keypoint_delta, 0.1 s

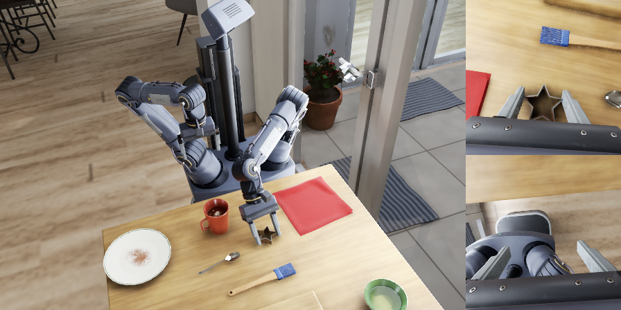R -187 915 1092, 0 100 0, -95 0 -30, 110. L 24 1044 809, 25 82 -52, -90 0 -43, 61. Camera 1064, -5 65 76, 100 8 0

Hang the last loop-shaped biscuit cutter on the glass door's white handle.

R500500500500500500500500500 L504486503503501504492503500
